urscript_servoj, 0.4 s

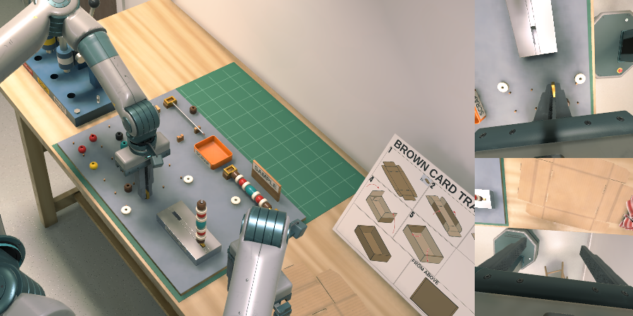R joints 111 74 -88 116 -74 107 -135, 463 -440 272, 0 0 -100, 0 -100 0, 128. L joints 100 28 -114 116 -91 68 1, 514 105 36, -1 0 -100, -100 -8 1, 7. Torso joints 674. Base. Camera -8 -986 1480, 40 54 -74, 84 -54 5
servoj([1.9442, 1.2848, -1.5336, 2.0246, -1.2950, 1.8750, -2.3570]) # right
rq_move(0) # right
servoj([1.7381, 0.4966, -1.9937, 2.0271, -1.5841, 1.1952, 0.0137]) # left
rq_move(240) # left
set_torso([0.674])
set_base([0.000, 0.000, 0.0000])

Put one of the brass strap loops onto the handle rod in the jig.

servoj([1.9434, 1.2861, -1.5339, 2.0260, -1.2958, 1.8738, -2.3573]) # right
servoj([1.8020, 0.4968, -1.9627, 2.0406, -1.5149, 1.2252, 0.0557]) # left
rq_move(255) # left
set_base([0.000, 0.000, -0.0002])
